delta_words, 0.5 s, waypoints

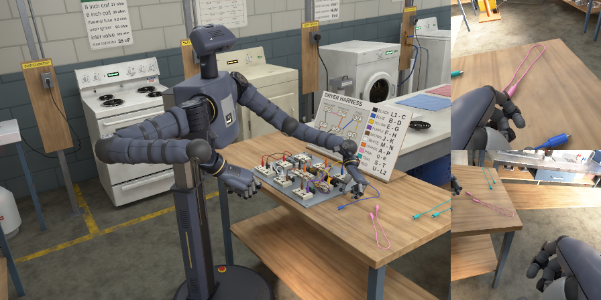R 8 592 1070, 7 94 33, 98 -1 -19, 13, tips 17 27 106, 17 67 108, 6 44 74, -10 40 66, -22 39 60. L 436 835 1412, -43 86 -27, -54 -1 84, 14, tips 17 -27 106, 17 -67 108, 6 -44 74, -10 -40 66, -22 -39 60. Base. Camera 865, -3 38 92, 100 8 0

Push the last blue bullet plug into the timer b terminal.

R right 0 open 1t499500500i500500500m500500500l500500499 L left 26 down 30 near 17 tipaway 0 open 1t500500500i500500500m500500500r500500500l501500500 B500500500
